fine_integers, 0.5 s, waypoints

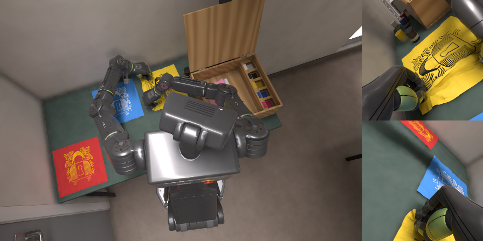R 396 160 13, 2 0 -100, -22 98 0, 0, tips 16 32 123, 20 45 124, 5 42 123, -13 47 121, -28 49 110. L 571 190 14, 0 0 -100, -19 98 0, 0, tips 16 -59 117, 21 -64 124, 5 -59 123, -12 -62 122, -28 -64 109. Base. Camera -116 25 1194, 32 -1 -95, -12 -99 -3
39588,16006,1348,-3445,30991,-7,0,1596,3227,12284,2016,4532,12386,467,4178,12297,-1257,4696,12149,-2759,4898,10950,57134,18958,1398,2941,-31257,-33,0,1579,-5883,11724,2080,-6372,12411,453,-5884,12331,-1218,-6209,12161,-2804,-6435,10942,0,0,0

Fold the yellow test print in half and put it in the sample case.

39544,16050,935,-3456,30992,-21,0,1914,6418,10902,1816,2832,11486,505,3713,12027,-1257,4689,12150,-2752,4894,10950,57060,19095,933,2942,-31258,-29,0,1879,-7383,10824,2021,-5118,12036,453,-5384,12131,-1218,-6109,12161,-2790,-6239,10941,-4,25,10
